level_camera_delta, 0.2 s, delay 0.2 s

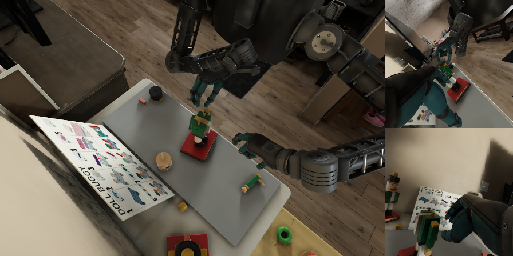R 42 622 433, -34 76 -56, -80 -55 -26, 27, tips 15 26 124, 23 67 126, 6 68 125, -10 41 66. L 183 634 255, -22 97 11, 65 23 -73, 86, tips 15 3 124, 24 -97 125, 6 -97 126, -10 -40 66. Base. Camera 817, 1 88 48, 100 -2 0

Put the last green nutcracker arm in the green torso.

R511498495487517510499t500500500m500500501r500500500 L500500500500500500501t500501500i500500500m500500500r500500500
